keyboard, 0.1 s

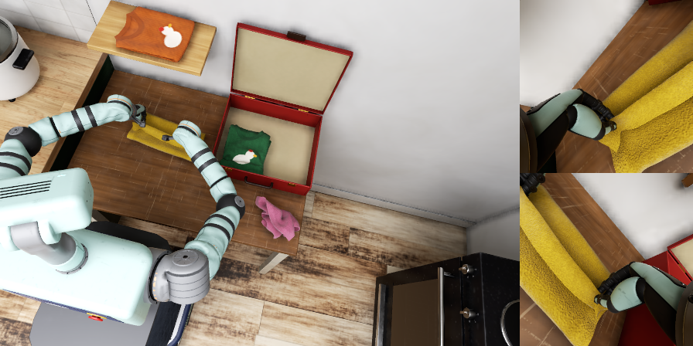R -113 1198 613, -4 98 -18, 23 18 96, 1, tips 15 33 104, 19 47 105, 4 46 105. L -316 1197 689, -4 98 -17, -23 -18 -96, 0, tips 13 -35 103, 18 -48 105, 3 -45 104. Base. Camera 2036, 11 92 38, 99 -12 0

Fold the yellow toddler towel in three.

R> w1 i1 z5 thumb 0 -6 2 index 0 4 1 middle 0 2 1 L> d1 r1 w1 i1 z7 thumb -1 6 1 index 0 -4 1 middle 0 -2 1
